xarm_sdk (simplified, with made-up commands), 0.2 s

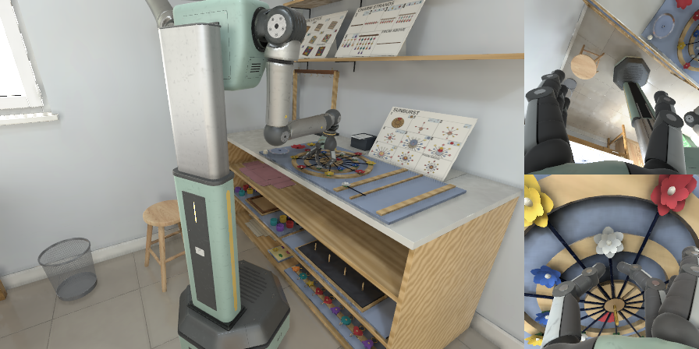R 438 -265 834, 0 11 -99, 11 99 11, 17, tips 0 -18 145, 23 98 133, 0 16 147, -23 95 136. L 411 331 1315, 0 0 -100, 0 -100 0, 126, tips 0 76 145, 23 -74 147, 0 -74 147, -23 -74 147. Base. Camera -792 -690 1308, 78 50 -38, 53 -85 -2
right.set_servo_cartesian([438.4, -264.9, 834.4, 173.7, -0.9, 173.8])
right.set_gripper_position(113)
right.move_thumb(0.0, -18.4, 144.7)
right.move_index(23.0, 97.7, 133.2)
right.move_middle(0.0, 16.0, 146.6)
right.move_ring(-23.0, 95.3, 135.5)
left.set_servo_cartesian([411.0, 330.7, 1315.1, 180.0, 0.1, 0.0])
left.set_gripper_position(850)
left.move_thumb(0.0, 75.7, 144.9)
left.move_index(23.0, -74.0, 146.6)
left.move_middle(0.0, -74.0, 146.6)
left.move_ring(-23.0, -74.0, 146.6)
base.move(0.0, 0.0, 0.0)

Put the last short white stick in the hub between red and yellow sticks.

right.set_servo_cartesian([438.3, -264.3, 838.9, 173.7, -0.9, 173.8])
right.move_thumb(0.0, -18.1, 144.6)
right.move_index(23.0, 101.5, 130.2)
right.move_middle(0.0, 16.3, 146.6)
right.move_ring(-23.0, 99.3, 131.5)
left.set_servo_cartesian([410.9, 330.7, 1315.1, 180.0, 0.1, 0.0])
base.move(0.2, 0.0, 0.0)
